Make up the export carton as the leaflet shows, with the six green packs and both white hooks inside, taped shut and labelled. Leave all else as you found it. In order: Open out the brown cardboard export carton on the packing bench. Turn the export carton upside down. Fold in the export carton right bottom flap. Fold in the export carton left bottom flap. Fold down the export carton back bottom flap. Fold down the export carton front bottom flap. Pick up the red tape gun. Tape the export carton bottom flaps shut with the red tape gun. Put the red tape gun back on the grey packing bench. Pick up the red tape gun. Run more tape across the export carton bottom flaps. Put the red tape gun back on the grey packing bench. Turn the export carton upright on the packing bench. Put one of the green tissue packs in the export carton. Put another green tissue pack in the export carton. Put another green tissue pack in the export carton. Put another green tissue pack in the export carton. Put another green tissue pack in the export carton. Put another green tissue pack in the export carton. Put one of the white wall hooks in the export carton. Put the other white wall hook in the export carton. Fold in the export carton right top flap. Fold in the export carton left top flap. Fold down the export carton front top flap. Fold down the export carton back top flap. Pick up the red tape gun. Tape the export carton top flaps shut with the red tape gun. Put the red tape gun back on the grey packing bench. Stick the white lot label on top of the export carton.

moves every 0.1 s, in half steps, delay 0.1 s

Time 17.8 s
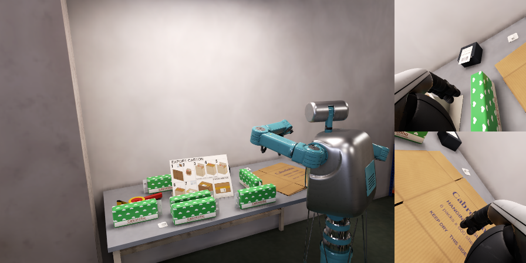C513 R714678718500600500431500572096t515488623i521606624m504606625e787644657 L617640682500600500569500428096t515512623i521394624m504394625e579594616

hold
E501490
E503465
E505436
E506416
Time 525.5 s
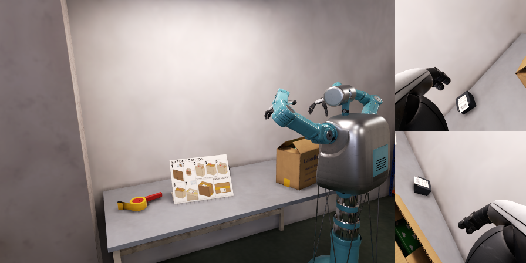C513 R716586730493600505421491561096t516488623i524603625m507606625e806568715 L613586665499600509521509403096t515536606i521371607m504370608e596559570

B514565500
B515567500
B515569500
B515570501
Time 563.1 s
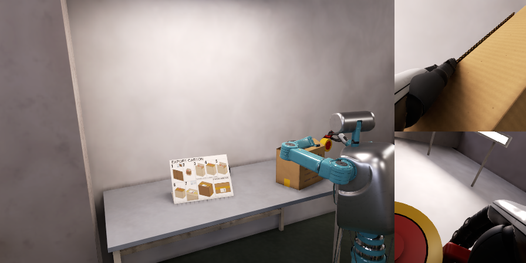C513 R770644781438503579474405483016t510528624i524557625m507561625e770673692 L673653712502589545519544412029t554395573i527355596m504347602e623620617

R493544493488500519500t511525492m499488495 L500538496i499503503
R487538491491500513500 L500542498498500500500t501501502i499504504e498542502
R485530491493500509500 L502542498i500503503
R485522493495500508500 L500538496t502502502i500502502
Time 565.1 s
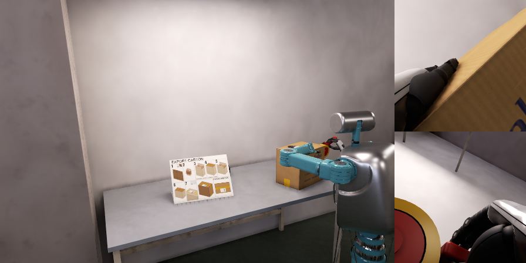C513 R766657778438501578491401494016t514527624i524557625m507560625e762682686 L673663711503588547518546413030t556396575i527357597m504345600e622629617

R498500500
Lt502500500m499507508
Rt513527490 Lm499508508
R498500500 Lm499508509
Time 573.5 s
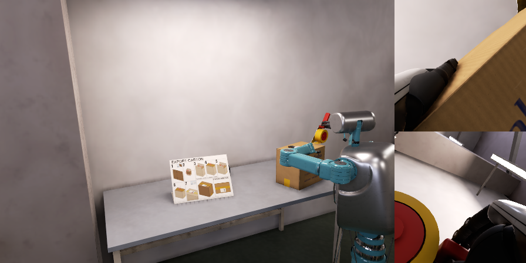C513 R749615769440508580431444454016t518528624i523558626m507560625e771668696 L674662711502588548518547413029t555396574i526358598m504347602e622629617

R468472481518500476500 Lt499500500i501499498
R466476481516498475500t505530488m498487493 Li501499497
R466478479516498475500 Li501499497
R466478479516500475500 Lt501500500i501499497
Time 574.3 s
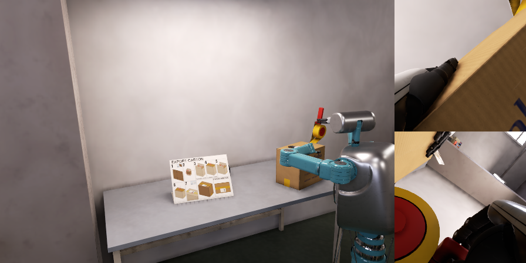C513 R735605759444508582418488445016t520528624i523559626m506560624e775660698 L674663711502588548518547413029t556396574i527357598m504347602e622629617

R466482479516500475500 Li500500497m500511511
R464484478516498475500 Li499501502
R462490478514498477500t501529489 Li499500502
R462492476514500479500e497484508 Li500500502
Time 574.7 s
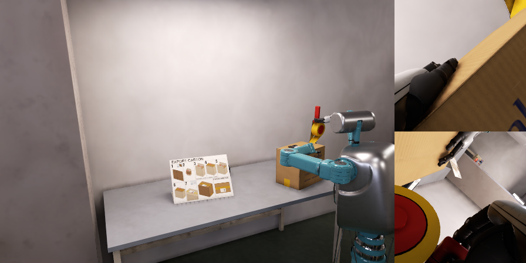C513 R728601754445509583418511444016t520529624i523560626m506560624e777655700 L674663711502588547518546413029t555396574i527357595m504346602e622629617

R462494476514500479500e495486508 Li500501503
R462494476514500479500 Li500501502
R462496476514500479500t499529489 Li500500501
R462498476512500481500
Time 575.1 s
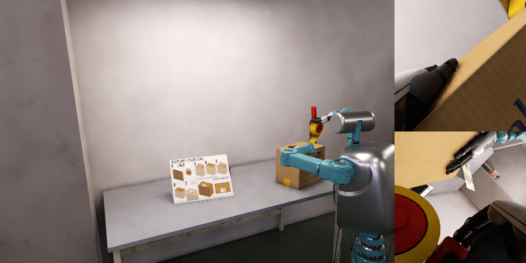C513 R720600749447508584421530447016t520529624i523560626m506560624e777651701 L674663711502588547518546413029t555396574i527357597m504346602e622629618

R464498478509498485500 Lt499501501
R468500481507498493500 Li500499499m501512511
R469504483 Li500500499
R471506483498500502500t499528489 Lt499500501m500512511
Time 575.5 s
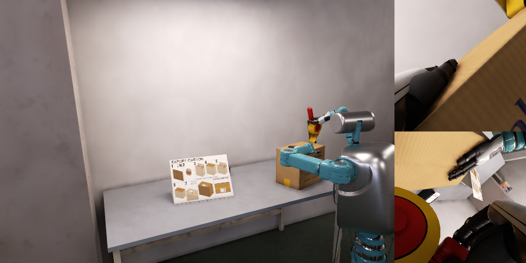C513 R713600744447508585424540449016t518529624i523560626m506561625e776648702 L673663711502588547518546413030t554396574i527356596m505347602e622629618

R473506485498500504500 Lt500500501i500501500
R475506486497500506500
R477508486495498508500 Lt499500500m500512512
R479508488493500507500 Lt499500500
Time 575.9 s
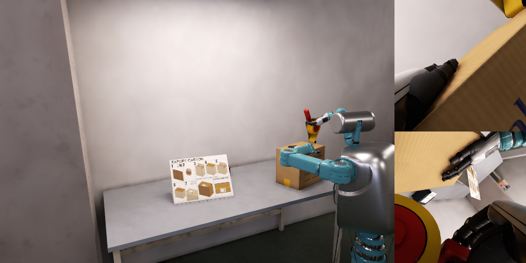C513 R707601741447507585423537448016t514530624i523559626m506562625e774650702 L674663711502588547518546413030t555396575i527357596m504346601e622630618

R479508488493500507500 Li500499500
R477508488495500508500 Lt501500500i500499500
R477506488495500508500m499483493 Li500501501m499513513
R471506483495500506500e478510502 Li500501501
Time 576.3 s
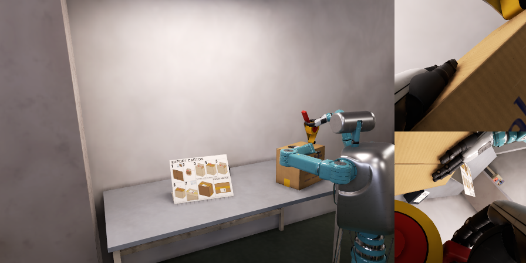C513 R703602738447508584421531447016t512530623i523559626m506563626e771652702 L673663711502588547518546413030t554396575i527356596m505346601e622630618

R462504476e472506503
R451504471t508527490i499488496m500482492 Lt499500499
R443502466
R441502464 Lm499514513
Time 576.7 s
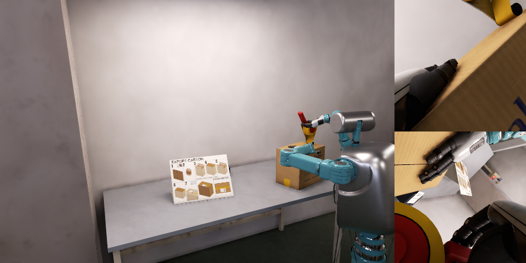C513 R694603732447508584421529447016t511530624i524558626m507564626e766653703 L673663711502588547518546413030t554396574i527356596m505346601e622629617

R441500462
R453500469500498500500
R466500479t508528490i497489496m497482491 Lt500499500m499514513
R481500488500500500500 Lt499499500
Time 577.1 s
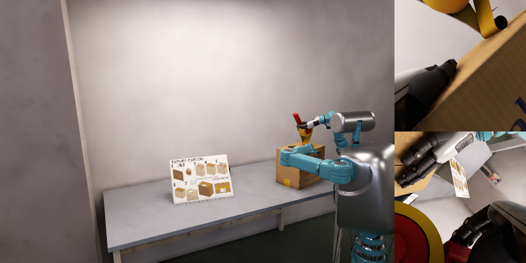C513 R683603724446508584421530447016t512529624i525558626m508564626e758651704 L673663711502588548518547413030t554396574i527356596m505346601e622629617

Rt509528489 Lt497499500
Lt496499500m499514514
Lt496499501
hold
hold
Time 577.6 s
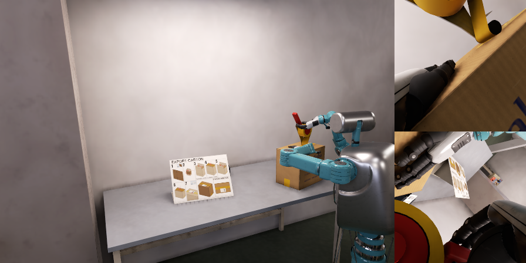C513 R682603723447508584421530447016t512529624i524558626m505563625e756650705 L673663711502588548518547413028t550395574i527356596m504346601e622629617

R498502504t511529489 Lt500501500m499514513
R497504506 Lt501501500
Lt501500500
Lt500499500
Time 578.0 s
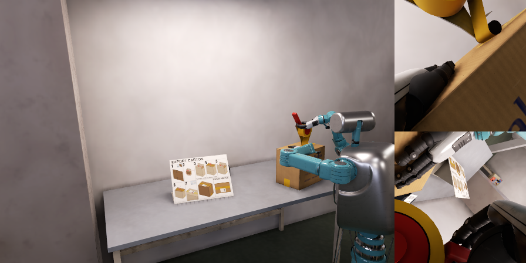C513 R681603723447508584421530447016t512529624i524558626m505563626e756650705 L673663711502588548518547413029t549395575i527356596m504346602e622629617

Lm499514514
Lt501501499
L500514500t502501499
R498502502 L505506494t501501500m499514513
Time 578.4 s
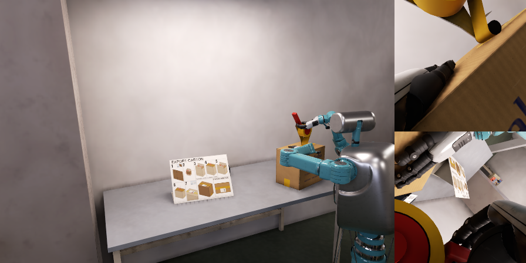C513 R681603723447508584421531447016t512529624i524558626m505563626e756650705 L673663711501588548518547413028t550394574i527356596m504346602e622629617

R494502501t512529489 L509492487t502501500m499513512
R488500497 L519474472m500513512
R481498490 L526464456494502499500t502500500m501512510
R471498483e470498501 L530466441496504500500m501510508e489470491
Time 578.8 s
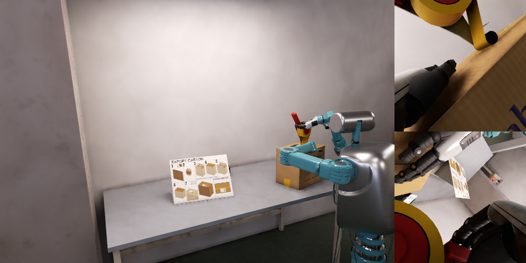C513 R680603723447508584421531447017t512529624i524558626m505563625e755650705 L676659706502589546518545412025t552396574i527356597m503355611e622627617

R464498480e464498501 L529474428498506500500t502500500m501497498e483474486
R458500478e462496498 L523482424498506500500m500492493e479482484
R460500478 L509484425498504500500m500490491e474486479
R464502478t512529488i498489495 L487484426t501501500m500491491e465486471
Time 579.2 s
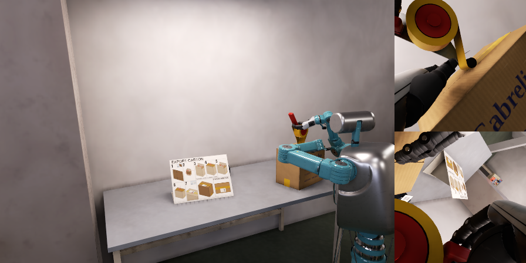C513 R672602719447509584421531447017t513529624i524558626m505563625e748649705 L682653691504589545515544411025t555396574i527356597m504354610e619623615

R466500481 L466480431500502500500t500500501e452484457
R467500483 L452476433e445484447
R469502483 L444478434e442486438
R471502483 L440478434
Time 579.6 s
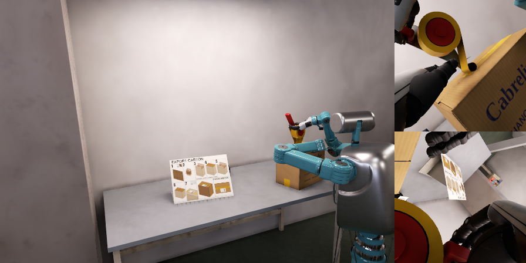C513 R665602714447508584421531447017t513528624i524557625m505563625e742647705 L675649676505589545514545412029t555396575i527356597m504347602e609620606

R473500485 L438476434496498500500
R475500486 L434478433492496501500
R479500488t513530489i497489496 L428480435490496501500e454484409
R481502490 L422482434488494501500e459482400
